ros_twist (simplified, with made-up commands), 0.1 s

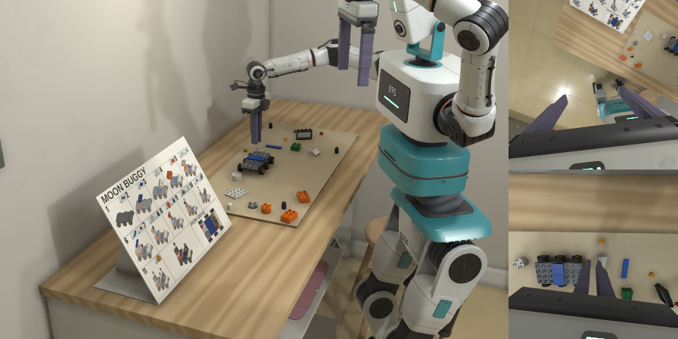R 413 -563 75, -1 0 -100, -65 -76 0, 13. L 330 173 530, 0 0 -100, 0 -100 0, 128. Base. Camera 818 1492 923, -17 -89 -42, -98 19 0

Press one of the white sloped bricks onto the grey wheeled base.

right_twist: {linear: {x: -0.004, y: -0.059, z: -0.034}, angular: {x: -0.01, y: 0.01, z: -0.09}}
right_gripper: {position: 0.013}
left_twist: {linear: {x: 0.000, y: 0.000, z: 0.000}, angular: {x: 0.00, y: 0.00, z: 0.00}}
left_gripper: {position: 0.128}
cmd_vel: {linear: {x: 0.000, y: 0.000}, angular: {z: 0.00}}
